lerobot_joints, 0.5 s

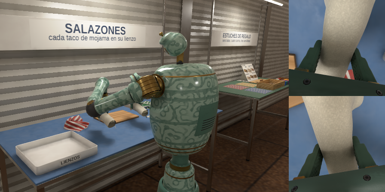R joints 57 7 -39 82 145 165 155, 513 -92 138, 0 0 -100, -11 -99 0, 50. L joints 60 35 -52 97 116 -139 -85, 488 214 139, 1 0 -100, 10 100 0, 50. Torso joints 403. Base. Camera -776 1062 643, 70 -68 -24, -69 -72 2
{"right_j1.pos": 56.6, "right_j2.pos": 6.9, "right_j3.pos": -39.3, "right_j4.pos": 81.7, "right_j5.pos": 144.6, "right_j6.pos": 164.7, "right_j7.pos": 154.6, "right_grip.pos": 45, "left_j1.pos": 60.4, "left_j2.pos": 35.0, "left_j3.pos": -51.6, "left_j4.pos": 96.6, "left_j5.pos": 116.2, "left_j6.pos": -138.8, "left_j7.pos": -84.9, "left_grip.pos": 45, "t1.pos": 403.2, "forward.pos": 0.0, "left.pos": 0.0, "turn_left.pos": 0.0}

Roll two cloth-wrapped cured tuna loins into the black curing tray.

{"right_j1.pos": 56.7, "right_j2.pos": 6.9, "right_j3.pos": -39.4, "right_j4.pos": 81.6, "right_j5.pos": 144.6, "right_j6.pos": 164.8, "right_j7.pos": 154.6, "right_grip.pos": 42, "left_j1.pos": 60.5, "left_j2.pos": 35.0, "left_j3.pos": -51.6, "left_j4.pos": 96.5, "left_j5.pos": 116.3, "left_j6.pos": -138.9, "left_j7.pos": -84.9, "left_grip.pos": 42, "t1.pos": 403.4, "forward.pos": 1.0, "left.pos": -15.6, "turn_left.pos": 0.0}
